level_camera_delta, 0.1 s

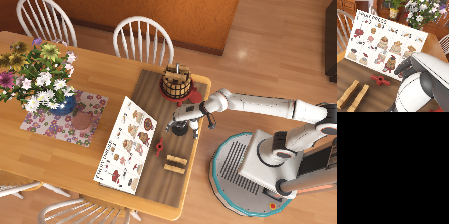R 63 1143 383, -10 94 -33, -97 -2 25, 87, tips 21 -7 177, 21 140 178, 9 62 105, -14 57 94, -30 55 84. Base. Camera 2086, 0 92 40, 100 0 0

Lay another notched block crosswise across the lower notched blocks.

R496541462480500506499m500500499r500500500l500500500 B500500500
